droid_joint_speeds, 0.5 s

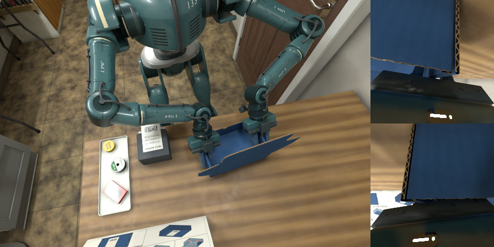R joints 84 15 -110 96 41 -76 93, 533 -39 832, 63 -11 -77, -1 99 -14, 17. L joints 71 48 -93 110 32 -65 77, 537 190 835, 64 0 -77, 1 100 1, 31. Torso joints 362. Base. Camera 691 -132 1544, -44 9 -90, 32 94 -6

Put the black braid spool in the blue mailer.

[0.26, 0.28, 0.21, 0.44, 0.25, -0.02, 0.00, 0.72, 0.14, 0.09, 0.10, 0.19, 0.18, -0.17, -0.08, 0.71, -0.006, 0.000, 0.000, 0.000]
